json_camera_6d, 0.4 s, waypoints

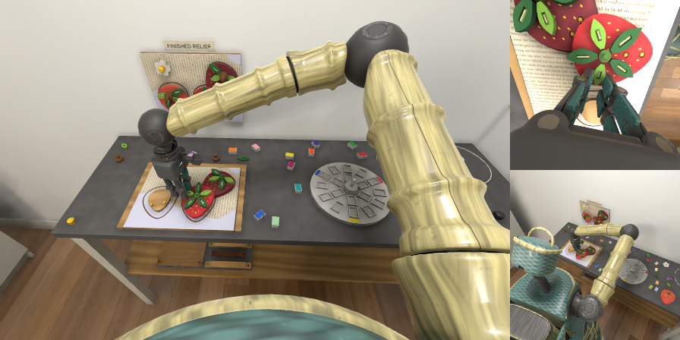R -225 60 718, 0 69 72, -25 70 -67, 18. Base. Head -8 46. Camera 611, 0 -70 -72
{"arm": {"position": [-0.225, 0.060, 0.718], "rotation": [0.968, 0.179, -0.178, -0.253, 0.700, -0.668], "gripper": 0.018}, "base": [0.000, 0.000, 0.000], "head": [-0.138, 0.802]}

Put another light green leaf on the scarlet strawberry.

{"arm": {"position": [-0.225, 0.062, 0.720], "rotation": [0.968, 0.179, -0.177, -0.252, 0.700, -0.668], "gripper": 0.011}, "base": [0.000, 0.000, 0.000], "head": [-0.139, 0.802]}
